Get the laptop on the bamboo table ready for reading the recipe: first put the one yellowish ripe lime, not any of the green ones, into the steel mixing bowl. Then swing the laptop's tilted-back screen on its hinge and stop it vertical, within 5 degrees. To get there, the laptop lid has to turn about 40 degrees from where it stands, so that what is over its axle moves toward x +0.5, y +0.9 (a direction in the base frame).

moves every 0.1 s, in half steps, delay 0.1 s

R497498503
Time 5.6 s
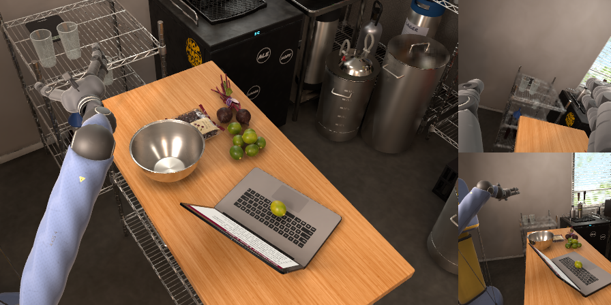C547 R402696500453509588582470548152t500408677i515590678m485590678e399753349

R497502503
R497514503e499514498
R499528503e501528497
R499540503e501540497
R499550503e497546497
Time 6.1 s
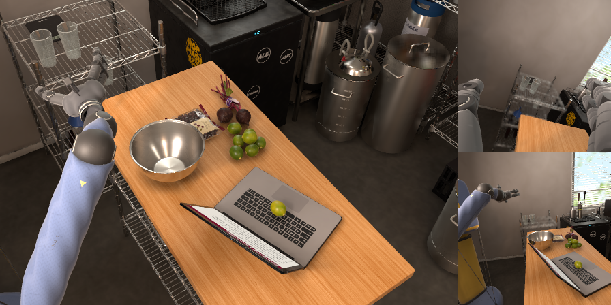C547 R402701500453509588582470548152t500408677i515590678m485590678e399756349

R498550505e497546497
R498546505e499544498
R497540503e501542497
R497540503e499542498
R497538503e499540498
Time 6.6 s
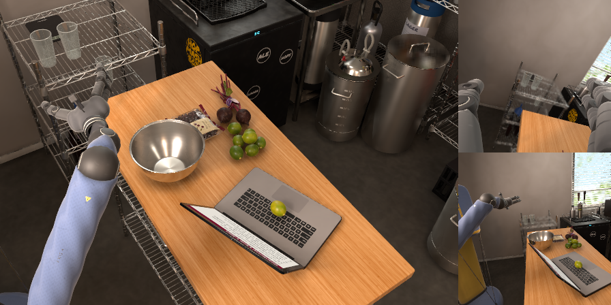C547 R402714500453509588583470548152t500408677i515590678m485590678e398769348

R497540503e499540498
R499536503e501538497
R499540503e501540497
R499540503e501540497
R497534503e502538499
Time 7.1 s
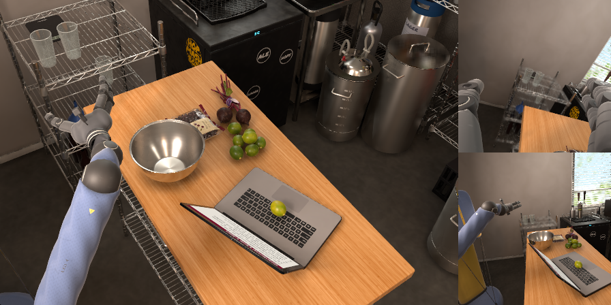C547 R402725500453509588582470548152t500408677i515590678m485590678e398779348

R497520503e505528502
hold
hold
hold
hold
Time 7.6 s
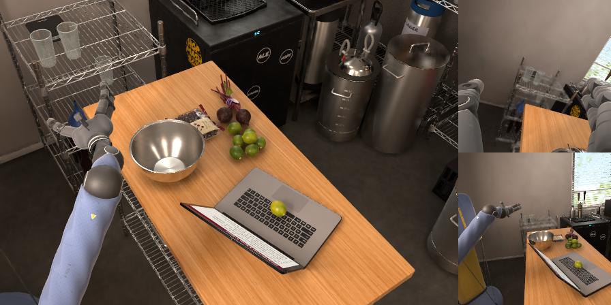C547 R402728500452509588582470548152t500408677i515590678m485590678e399785349

hold
R526510497494510502500t500506500i500494500m500494500
R556520490489518506500t500512500i500488500m500488500
R579524484488524509500t500511500i500489500m500489500
R590528484486530509500t500510499i500490499m500490499
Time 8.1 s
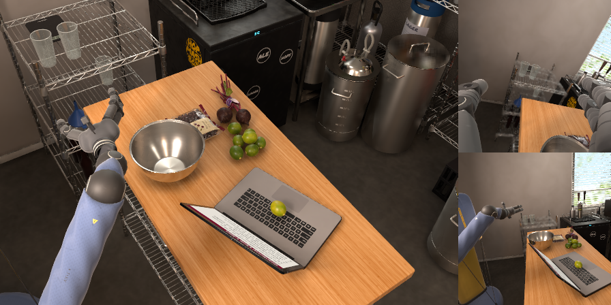C547 R410731498460512591587475542142t500417677i515581679m485581679e399785346

R594530483484532510500t500507499i500490499m500490499
R594530483483532511500t500506500i500489500m500489500
R594528485482532509500t500506500i500488500m500488500
R594528485482532509500t500507500i500488500m500488500
R592528484484532508500t500508500i500495500m500495500
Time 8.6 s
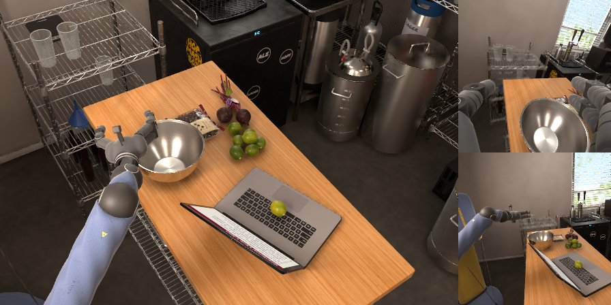C547 R437740493484523596598488519114t500428677i515565678m485565678e399782339

R590530484484534510500t500508500i500496500m500496500
R586528486483534511500t500508500
R585528488482532509500t500502501i500493500m500493500
R583528489482532509500t500499500i500499500m500499500
R581528488482534509500t500502500i500497500m500497500e516464498
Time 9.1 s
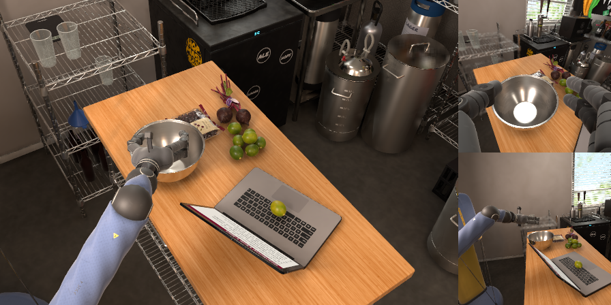C547 R462749488509537592600498491097t500437677i515557678m485557678e401776336

R579526488482534509500t500513499i500492500m500492500e518460502
R575526490483534511500t500503500i500502500m500502500
R575526490483534511500
R573526490482534509500
R574526492482532509500
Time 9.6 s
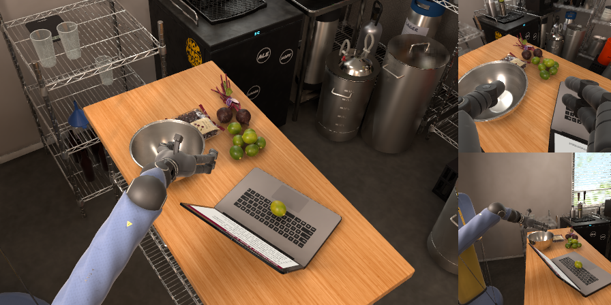C547 R484757484530552580593505462094t500441677i515557678m485557678e406767338

R578528491484530508500
R585532488486526507500
R589538487486524507500e520458533
R593538485485524505500e518472551
R593538487485526505500e514490567
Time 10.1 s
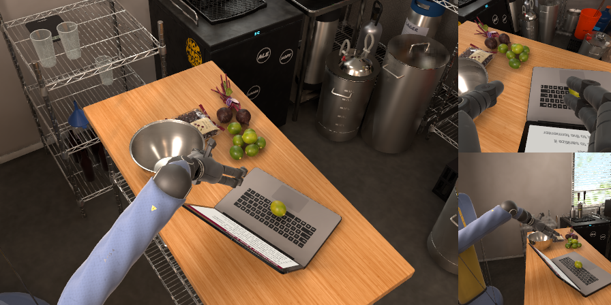C547 R508767480542565563580505441096t500440677i515559678m485559678e411757346

R592540490488526507500e512496579
R594538489485528505500e508500591
R590542489485528505500e509490595
R582544491486528507500
R573538490485526505500
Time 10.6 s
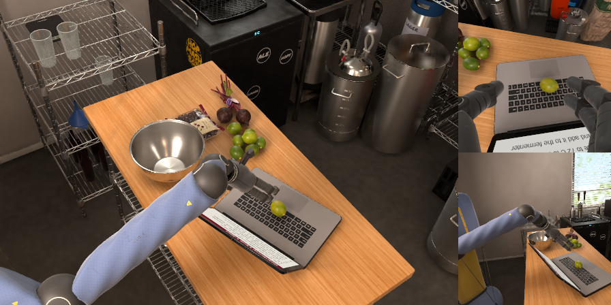C547 R533779475549575545565503424096t500440677i515559678m485559678e414754367

R563532492487524505500
R549522495489518504500
R535516498490514502500
R517506500
R502502499497504499500
